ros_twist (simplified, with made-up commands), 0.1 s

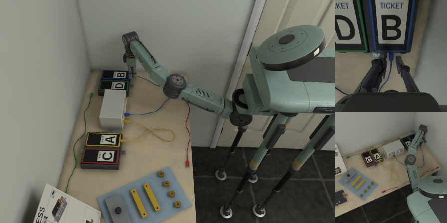R 798 -334 899, -1 0 -100, 1 -100 0, 24. Base. Camera 647 881 1983, -4 -65 -76, -100 0 5

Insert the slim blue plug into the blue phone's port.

twist: {linear: {x: -0.027, y: 0.010, z: 0.081}, angular: {x: 0.00, y: 0.00, z: 0.00}}
gripper: {position: 0.024}
cmd_vel: {linear: {x: 0.000, y: 0.000}, angular: {z: 0.00}}
